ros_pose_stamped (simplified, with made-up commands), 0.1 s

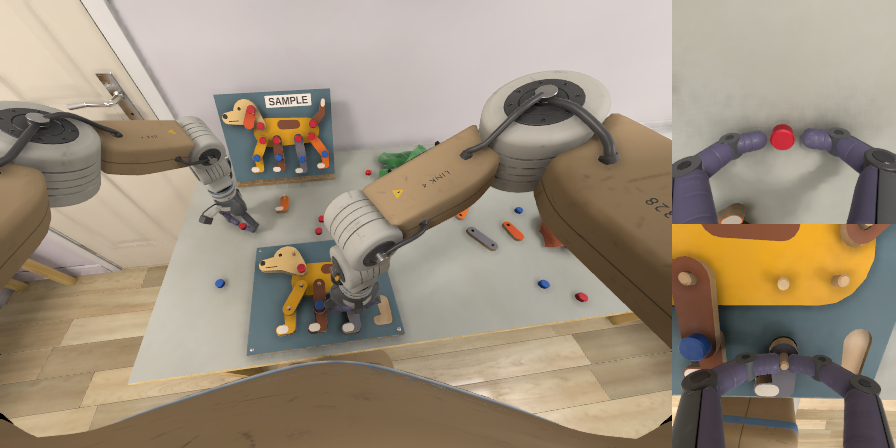R 247 -36 30, -1 -2 -100, 13 -99 2, 3, tips 0 -10 130, 0 9 130. L 495 283 -2, 0 1 -100, 45 89 1, 29, tips 0 24 130, 0 -22 130. Base. Head 0 53. Camera 98 2 555, 59 0 -80, 0 -100 0
right_pose: {position: {x: 0.2472, y: -0.0364, z: 0.0301}, orientation: {x: 0.998, y: 0.067, z: -0.003, w: 0.011}}
right_gripper: {position: 0.0028}
right_thumb: {thumb_x: 0.0000, thumb_y: -0.0101, thumb_z: 0.1297}
right_index: {index_x: 0.0000, index_y: 0.0094, index_z: 0.1299}
left_pose: {position: {x: 0.4947, y: 0.2831, z: -0.0017}, orientation: {x: 0.229, y: 0.973, z: 0.003, w: 0.001}}
left_gripper: {position: 0.0295}
left_thumb: {thumb_x: 0.0000, thumb_y: 0.0236, thumb_z: 0.1301}
left_index: {index_x: 0.0000, index_y: -0.0225, index_z: 0.1302}
base: {forward: 0.0000, left: 0.0000, turn_left: 0.000}
head: {pan: 0.002, tilt: 0.931}

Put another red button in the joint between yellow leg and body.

right_pose: {position: {x: 0.2472, y: -0.0365, z: 0.0290}, orientation: {x: 0.998, y: 0.067, z: -0.003, w: 0.011}}
right_gripper: {position: 0.0000}
right_thumb: {thumb_x: 0.0000, thumb_y: 0.0019, thumb_z: 0.1223}
right_index: {index_x: 0.0000, index_y: -0.0102, index_z: 0.1162}
left_pose: {position: {x: 0.4944, y: 0.2830, z: -0.0022}, orientation: {x: 0.229, y: 0.973, z: 0.003, w: 0.001}}
left_gripper: {position: 0.0222}
left_thumb: {thumb_x: 0.0000, thumb_y: 0.0206, thumb_z: 0.1301}
left_index: {index_x: 0.0000, index_y: -0.0195, index_z: 0.1302}
head: {pan: 0.004, tilt: 0.931}
